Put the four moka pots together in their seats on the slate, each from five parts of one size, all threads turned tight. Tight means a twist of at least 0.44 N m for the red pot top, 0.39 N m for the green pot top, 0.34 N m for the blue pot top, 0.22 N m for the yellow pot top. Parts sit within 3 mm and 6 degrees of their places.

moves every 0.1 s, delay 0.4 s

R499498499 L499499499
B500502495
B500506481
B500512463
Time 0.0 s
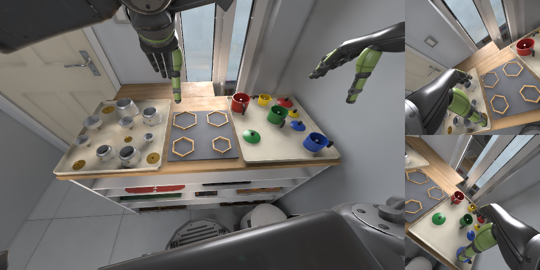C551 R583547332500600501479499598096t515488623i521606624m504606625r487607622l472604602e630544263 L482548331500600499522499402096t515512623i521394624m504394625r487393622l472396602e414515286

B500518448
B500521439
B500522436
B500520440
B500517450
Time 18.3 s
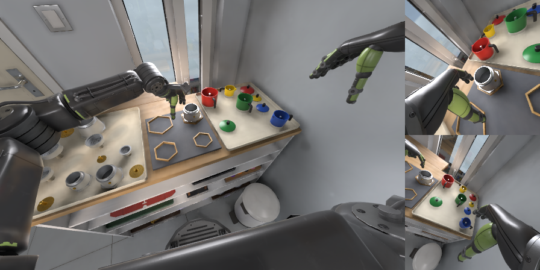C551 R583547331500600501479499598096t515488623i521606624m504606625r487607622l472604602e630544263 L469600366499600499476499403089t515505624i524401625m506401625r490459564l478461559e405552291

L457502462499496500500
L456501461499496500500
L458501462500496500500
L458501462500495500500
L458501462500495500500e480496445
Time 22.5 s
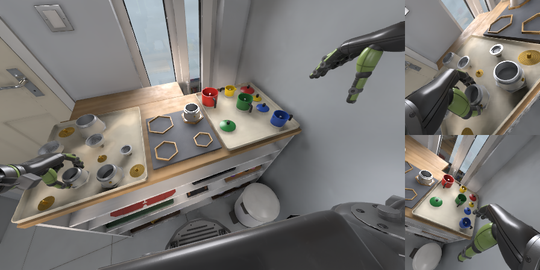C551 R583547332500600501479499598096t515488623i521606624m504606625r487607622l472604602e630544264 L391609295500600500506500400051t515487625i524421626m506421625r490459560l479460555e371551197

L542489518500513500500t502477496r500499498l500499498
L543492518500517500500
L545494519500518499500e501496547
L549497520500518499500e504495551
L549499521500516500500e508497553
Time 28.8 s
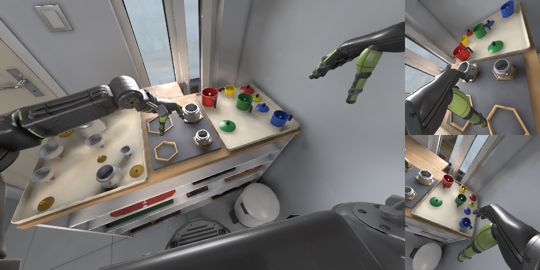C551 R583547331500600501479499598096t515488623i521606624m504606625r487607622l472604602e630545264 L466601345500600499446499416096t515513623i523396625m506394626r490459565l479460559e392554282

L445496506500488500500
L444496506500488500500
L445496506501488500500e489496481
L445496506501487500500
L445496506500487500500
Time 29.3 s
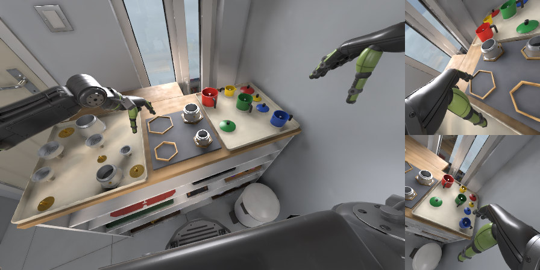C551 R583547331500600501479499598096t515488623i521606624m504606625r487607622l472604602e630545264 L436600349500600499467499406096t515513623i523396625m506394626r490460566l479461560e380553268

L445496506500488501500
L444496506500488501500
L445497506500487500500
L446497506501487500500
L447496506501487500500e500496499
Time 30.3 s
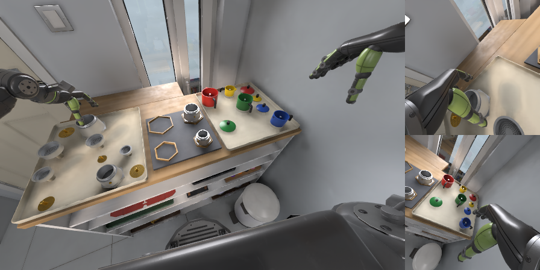C551 R583547332500600501479499598096t515488623i521606624m504606625r487607622l472604602e630545264 L377597356501600500514500401096t515513623i523396625m506394626r490460566l479461560e373552256

L498504500
L501501499
hold
hold
hold
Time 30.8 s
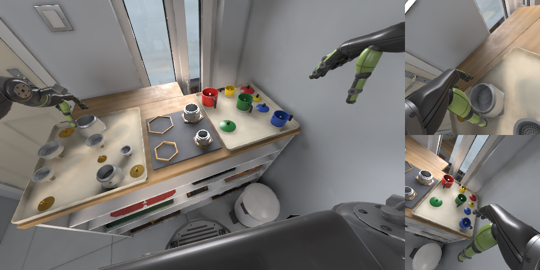C551 R583547331500600501479499598096t515488623i521606624m504606625r487607622l472604602e630545264 L366602357500600500521500402096t515513623i523396625m506394626r490460566l479461560e374554257

hold
hold
hold
L501499499
hold
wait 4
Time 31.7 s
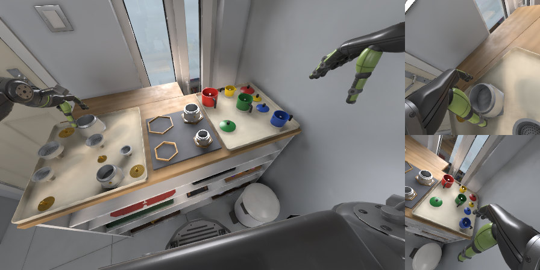C551 R583547331500600501479499598096t515488623i521606624m504606625r487607622l472604602e630545264 L367602357500600500521500402096t515513623i523396625m506394626r490460566l479461560e374554257

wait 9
L501512499
L502524499
L502524499
L500516500
L500507499
hold
hold
L500499499
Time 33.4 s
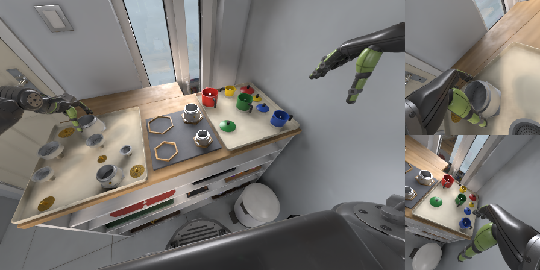C551 R583547331500600501479499598096t515488623i521606624m504606625r487607622l472604602e630545264 L367610357500600500521500402096t515513623i523396625m506394626r490460566l479461560e374557257

hold
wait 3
Lt500488502i500507501m500507500
Lt500485502i500512501m500512500
Lt500492501m500511500
Lt500501500i500494498m500499500
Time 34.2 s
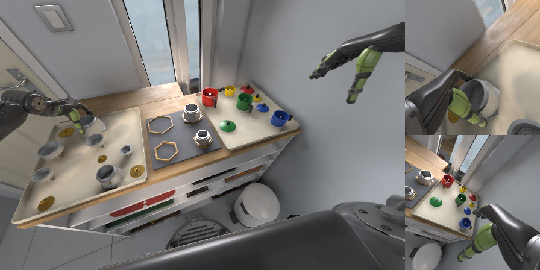C551 R583547331500600501479499598096t515488623i521606624m504606625r487607622l472604602e630545264 L367612357500600500521500402096t515513623i523396625m506394626r490460566l479461560e374558257

Lt500491502i500496500m500499500r500500499l500499499
Lt501482502i500502502m500504500r500500497l501500497
Lt501475501i499511503m500511500l501500497
Lt501478500m500511500r500500497l501499497
Li499510502r500500497l501500497
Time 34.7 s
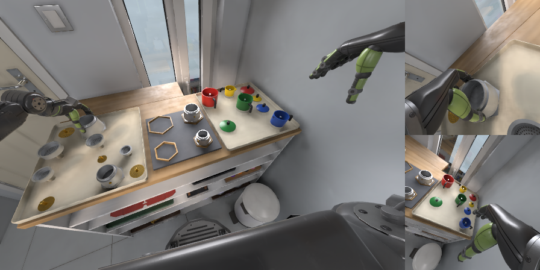C551 R583547331500600501479499598096t515488623i521606624m504606625r487607622l472604602e630545264 L367612357500600500521500402086t515505624i524403626m506404626r490460566l479461560e374558257

Lr500500497l500500498
L500497499t500479500r500500497l500500498
L501488499r500500497l500500498
L506479499
L519477500500501500500r500499497l500499498e499489501
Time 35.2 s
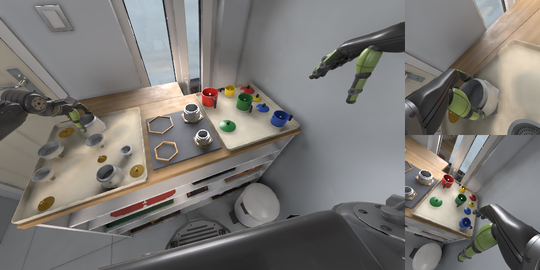C551 R583547332500600501479499598096t515488623i521606624m504606625r487607622l472604602e630545264 L367612357500600500521500402083t515499625i524401626m506403626r490460562l479461555e374558257

L533481501500503500500e501490503
L545487503500504500500e503494506
Re500497497 L551492504500504499500e505497509
L553494503500504499500r499499499l500499499e506498511
L554494503501505500500e507498513
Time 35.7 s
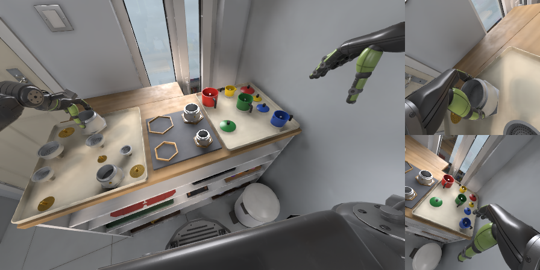C551 R583547331500600501479499598096t515488623i521606624m504606625r487607622l472604602e631545264 L373605358500600500520500402082t515499625i524401626m506403626r490459558l479460552e374555257

L553494503501505500500e509498516
L553495503500505499500e512498519
L552494503500504499500e514498520
L553494503500504500500e516497522
L553494503500505500500e518497523
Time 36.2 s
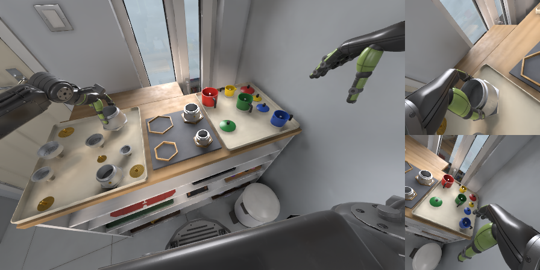C551 R583547331500600501479499598096t515488623i521606624m504606625r487607622l472604602e630544263 L400601360500600501512501401082t515499625i524401626m506403626r490458556l478459551e377553262

L552495504501505500500e519498523
L551497503501505500500e521499523
L545501502500504500500e520501521
L531507501e516504515
L517512501500501499500e510506509
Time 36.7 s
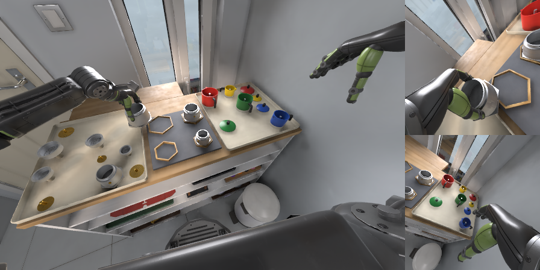C551 R583547331500600501479499598096t515488623i521606624m504606625r487607622l472604602e630544263 L429599363500600501504501400082t515499625i524401626m506403626r490458556l478459551e384552273

L506511500
L501507499
L499503498501500500500
hold
hold
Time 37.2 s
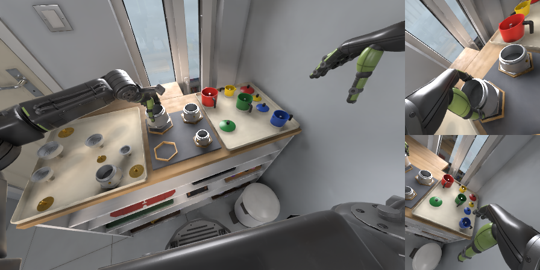C551 R583547331500600501479499598096t515488623i521606624m504606625r487607622l472604602e630544263 L447603365501600501499501400082t515499625i524401626m506403626r490458556l478459551e393553282

hold
hold
hold
hold
hold
L498498499
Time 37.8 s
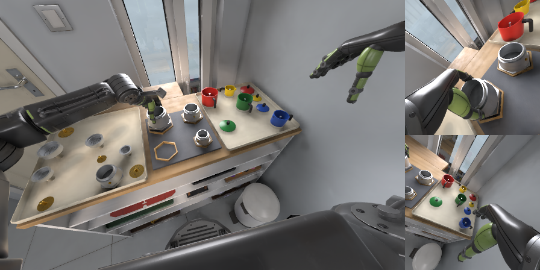C551 R583547331500600501479499598096t515488623i521606624m504606625r487607622l472604602e630544263 L447605365501600502499502400082t515499625i524401626m506403626r490458556l478459551e393554282

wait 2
L500499498
L500501498499500501500
L499504498
L499506499
L499507499
L500506499
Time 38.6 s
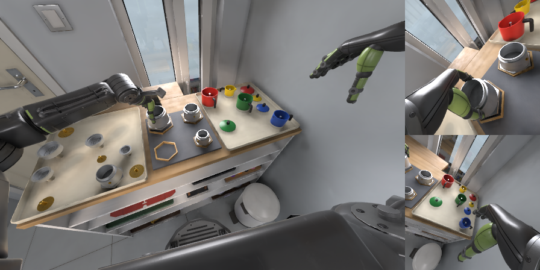C551 R583547331500600501479499598096t515488623i521606624m504606625r487607622l472604602e630544263 L447605365501600502499502400082t515499625i524401626m506403626r490458556l478459551e393554282

L500505499
L499504499
hold
hold
L499500499t500489501i499504501m500505500r500499500
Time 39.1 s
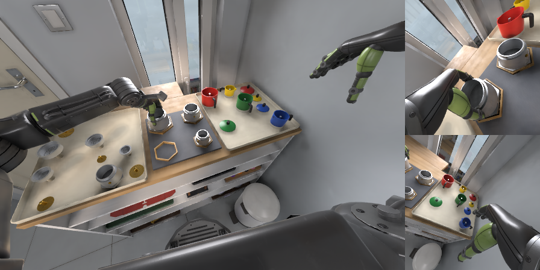C551 R583547331500600501479499598096t515488623i521606624m504606625r487607622l472604602e630544263 L447608365500600501499501400082t515499625i524401626m506403626r490458556l478459551e393556283

L499500499500499500500t500501500i500501500m500501500r500500499
Lt500502500i500498499m500498500r500501500
Lt500504500i500498499m500496500r500501500
L499498498m500496500
L499495498r500499500
L499484498t500504499m500498500r500501502l500500503
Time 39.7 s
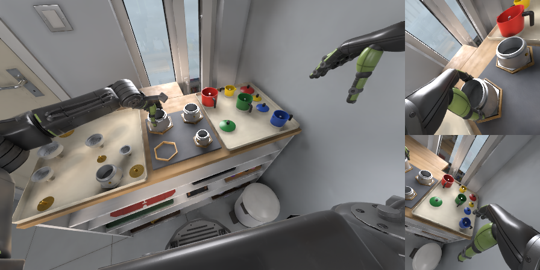C551 R583547331500600501479499598096t515488623i521606624m504606625r487607622l472604602e630544263 L447609365500600501499501400085t515501625i524401626m506402626r490458556l478459551e393556283

L499474497t500504499i500499500m500498500r500501506l500501503
L497473492500500500500t500504499i500498500r500501505l501502506
L492479484t500503500l500501504
L485488470500504500500r500499504l500500503e478492478
L480494459500509500500l500500502e470495467
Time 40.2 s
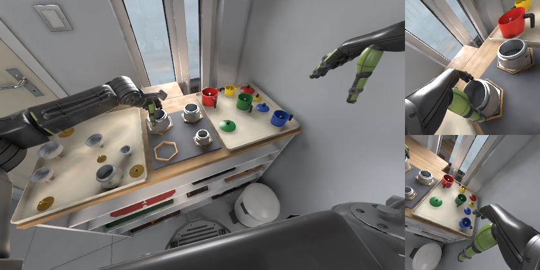C551 R583547331500600501479499598096t515488623i521606624m504606625r487607622l472604602e630544263 L446605364500600501499501400093t515506625i524399625m506398626r490459557l478459552e393555283

L477498453499510500500e467499461
L476500451499509500500r500500502e469501456
L476502451499509500500l501500501
L476502451499509500500r500501501
L476502451500509499500
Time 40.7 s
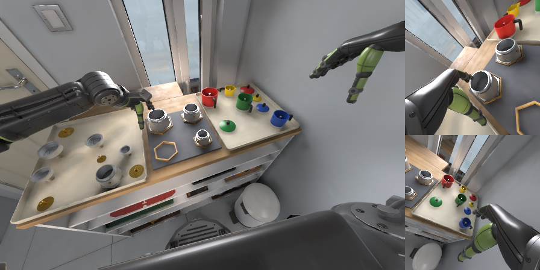C551 R583547331500600501479499598096t515488623i521606624m504606625r487607622l472604602e630544263 L440598350499600501491501400096t515510623i524397625m506396626r490459564l478460558e384551273

L476502451500509499500l500501501
L476501451499509500500
L477501452499508500500
L478504456500508500500
L480507461500508500500
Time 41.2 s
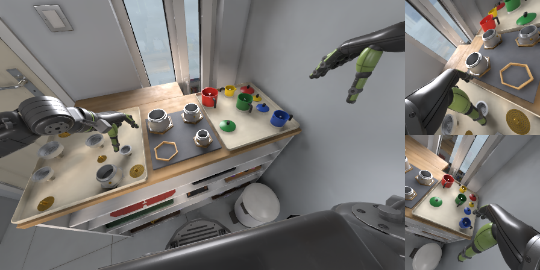C551 R583547332500600501479499598096t515488623i521606624m504606625r487607622l472604602e630545263 L426599322500600501473501404096t515510623i524397625m506396626r490460566l479461559e368552241

L486511472499506500500
L492515484
L496512493
L499506499
L500502501
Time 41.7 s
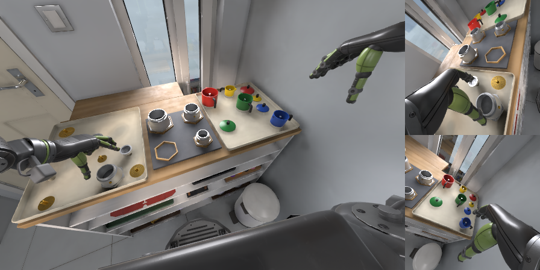C551 R583547332500600501479499598096t515488623i521606624m504606625r487607622l472604602e630545264 L416601301500600501461501408096t515510623i524397625m506396626r490460566l479461560e367552216

hold
hold
hold
hold
hold
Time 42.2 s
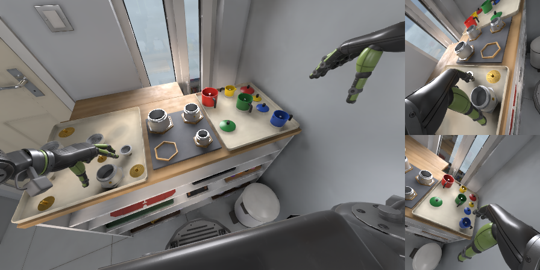C551 R583547332500600501479499598096t515488623i521606624m504606625r487607622l472604602e630545263 L415606298500600500460500409096t515510623i524397625m506396626r490460566l479461560e367552211

L500500501
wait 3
L500512500t500487501i500511500m500511500
L501523501
L501522501i500510500m500511500
L500515500t500493499i500510500m500511500
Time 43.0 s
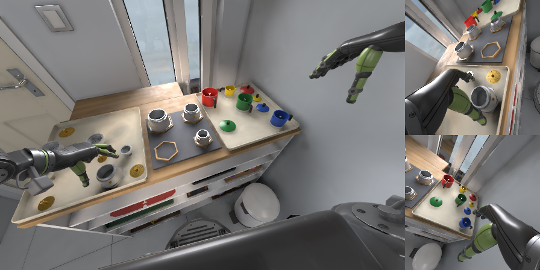C551 R583547332500600501479499598096t515488623i521606624m504606625r487607622l472604602e630545264 L415606299500600500460500409096t515510623i524397625m506396626r490460566l479461560e367552211

L499508500t500490500i500511500m500512500
Lt500497500i500501500m500501500
Lt501489500i499502500m500502499r500500498l500499498
Lt501481499i499506500m500505499r500500497l501500497
Lt501478498i499510499m500509498l501499497
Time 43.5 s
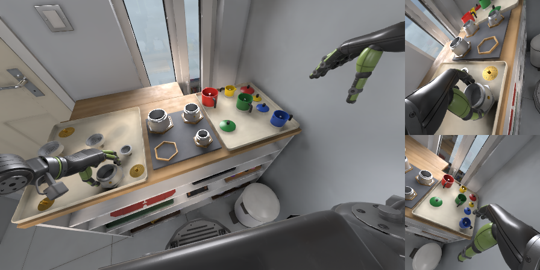C551 R583547332500600501479499598096t515488623i521606624m504606625r487607622l472604602e630545263 L415615299500600500459500409067t515495625i524413626m506412626r490460566l479461560e367553212

L500498500t501479497i499512499m500511498r500500497l501499497
L501489500t501479497i499513499m500512498r500500497
L504480502l500500498
L513477507r500500497l500500498
L523479513500502500500
L534484520500504500500r500499497l500499498e497500542
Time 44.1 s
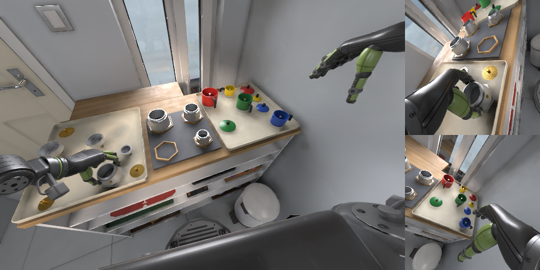C551 R583547332500600501479499598096t515488623i521606624m504606625r487607622l472604602e630545264 L415615299500600500459500409062t515490625i524414625m506414625r490460563l479460556e367553213

L541488525500506499500e501499553
L544491527500506500500e505499559
L544493526500506500500r500499499l500499498e510500558
L544493526501506499500e515499556
L543493525501505499500
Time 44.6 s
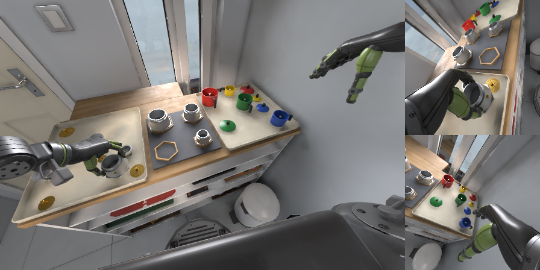C551 R583547332500600501479499598096t515488623i521606624m504606625r487607622l472604602e630545264 L427605306500600500456500410062t515491624i524414625m506414625r490460558l479459553e367553230

L541497524501505500500r499499499
L537502522501505500500
L525509515
L514513508500501499500
L505512502
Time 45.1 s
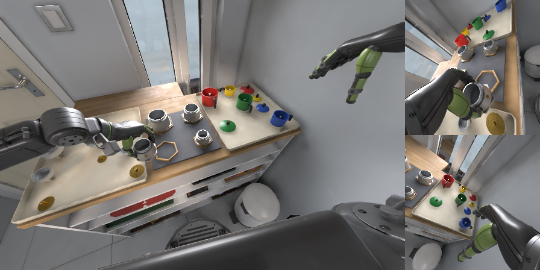C551 R583547332500600501479499598096t515488623i521606624m504606625r487607622l472604602e630545264 L448602319501600500448501415062t515491624i524414625m506414625r490458557l478458551e372553254

L500508499
L499503498
L499501499
hold
hold
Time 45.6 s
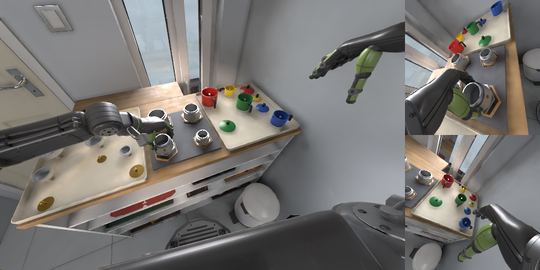C551 R583547331500600501479499598096t515488623i521606624m504606625r487607622l472604602e630545263 L461607327501600500444501417062t515491624i524414625m506414625r490458556l478458551e380556268

hold
hold
hold
L499498498
L499498497
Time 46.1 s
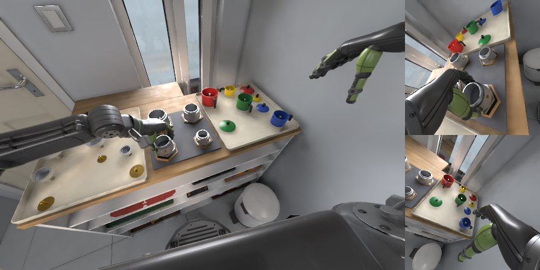C551 R583547332500600501479499598096t515488623i521606624m504606625r487607622l472604602e630545264 L461608327501600500444501417062t515491624i524414625m506414625r490458556l478458551e380557268

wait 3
L499502499500500501500
L499505499
L500507499500501501500
L500508499
L499507499e501500501
L499505498
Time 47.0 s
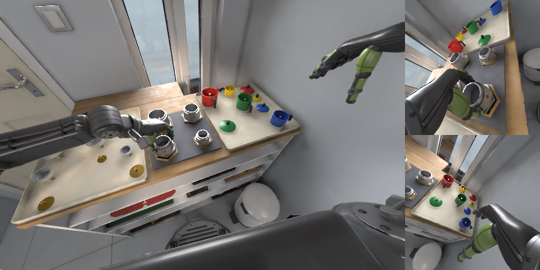C551 R583547332500600501479499598096t515488623i521606624m504606625r487607622l472604602e630545264 L461608327501600501444501417062t515491624i524414625m506414625r490458556l478458551e380557268

L499502499
hold
L499500499
hold
hold
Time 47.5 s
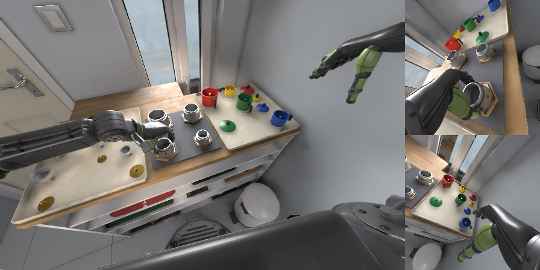C551 R583547332500600501479499598096t515488623i521606624m504606625r487607622l472604602e630545264 L461613327500600500443500418062t515491624i524414625m506414625r490458556l478458551e380558268

L499500498500499500500t500489500i500506500m500505500
L499499498500498500500t500501500i500501500m500501500
Lt500502500i500498500m500498500
L499499499t500504500i500496500m500496500
L499498499t501510500i499489500m500490500r500501502l500501501
L499495499t501517499i499485500m500484500r501503503l501503503
L500485499t500514499i499491500m500488500r500501506l500501504
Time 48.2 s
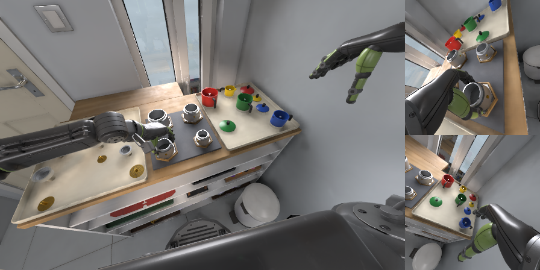C551 R583547332500600501479499598096t515488623i521606624m504606625r487607622l472604602e630545264 L461613327500600500444500417063t515492624i524414625m507414625r490458556l478458551e380558268

L499476499t500507500i500495500r500501504l500501503
L493474499r500500503l500499504
L486478499500499500500r500500502l501501504
L476485501500494500500r500500502l501501504
L467492502500489499500r500500502
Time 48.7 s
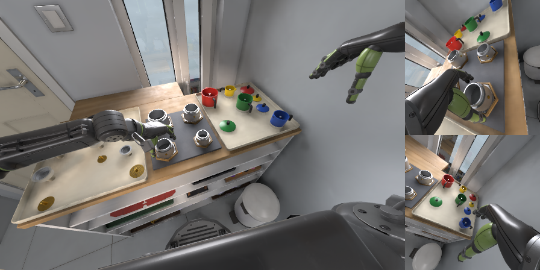C551 R583547332500600501479499598096t515488623i521606624m504606625r487607622l472604602e630545264 L461611327500600500444500417095t515508624i523398626m507398626r490460560l478460553e380557268

L458497503500486499500r500500502
L452499504500485500500r500500502e486497472
L449499504500485500500e487496472
L449499504500485500500
L448499504500485500500
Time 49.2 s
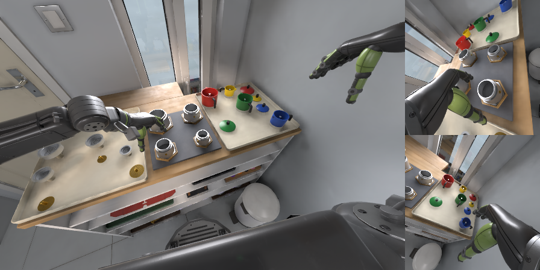C551 R583547331500600501479499598096t515488623i521606624m504606625r487607622l472604602e630545264 L451601328500600500452500413096t515509624i524397625m507397625r490460564l479461559e376553262

L449499504500485500500
L449499504500485500500
L450499504500485500500
L451499504500485500500
L453500504500485500500
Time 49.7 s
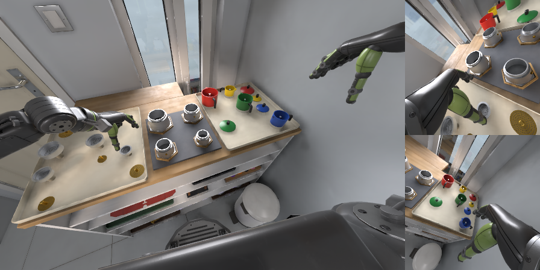C551 R583547332500600501479499598096t515488623i521606624m504606625r487607622l472604602e630545264 L424601330500600500478500402096t515509624i524397625m507397625r490460566l479461559e370552247

L460503504500487500500
L469505503500489501500
L478510501
L486513500
L493510500e499499499
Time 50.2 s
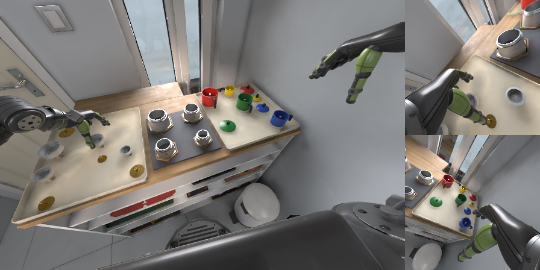C551 R583547332500600501479499598096t515488623i521606624m504606625r487607622l472604602e630545264 L395601332501600500509500400096t515509624i524397625m507397625r490460566l479461559e368553237

L498506500
L500501500501499500500
hold
L500499499500500500500
hold
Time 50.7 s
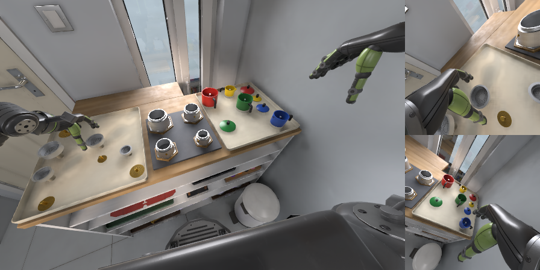C551 R583547332500600501479499598096t515488623i521606624m504606625r487607622l472604602e630545264 L387607333500600499516499401096t515509624i524397625m507397625r490460566l479461559e368554236

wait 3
L501498500
L502499500
L501499500
hold
hold
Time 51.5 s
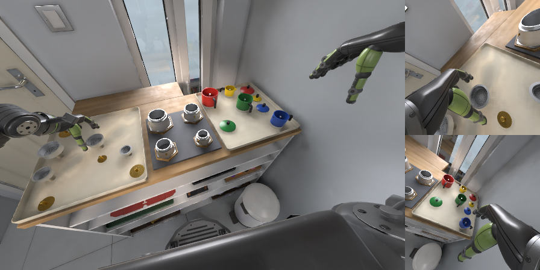C551 R583547332500600501479499598096t515488623i521606624m504606625r487607622l472604602e630545264 L387607333500600500516500401096t515509624i524397625m507397625r490460566l479461559e367554236

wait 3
L500507499t500487500i500512500m500511500
L500514500
L500514500t500489500i500511500m500511500
L500510499t500490500i500510500m500512500
L500505499t500496500i500502500m500503500
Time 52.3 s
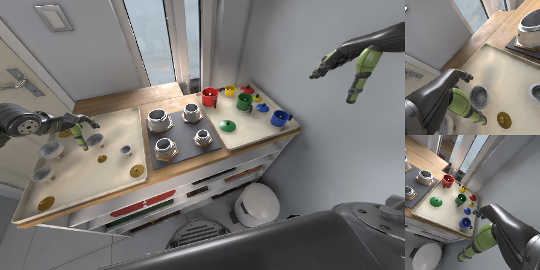C551 R583547332500600501479499598096t515488623i521606624m504606625r487607622l472604602e630545264 L387607334500600500516500401096t515509624i524398625m507398625r490460566l479461559e367554236

Lt500495500i500501500m500501500r500499498l500499498
Lt499500500m500501500r500499500l500500501
Lt500497500i500502500m500504500r500500499l500500499
Lr500500499l500500499
L499497499t500501500i500504500m500503500r500500501l500500501
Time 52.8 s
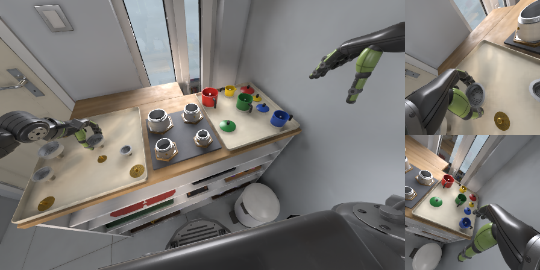C551 R583547332500600501479499598096t515488623i521606624m504606625r487607622l472604602e630545264 L387613334500600500516500401064t515492624i524413626m507413626r490460565l479461559e368555237

L500485499t500499500i500499500m500501500l500500501
L502472500t500496500i500500499r499500500l501500500
L510467503i500499500r500500498l501500498
L520468508i500501500m500501499r500500497l501500497
L533473514501503500500i500503500m500503499
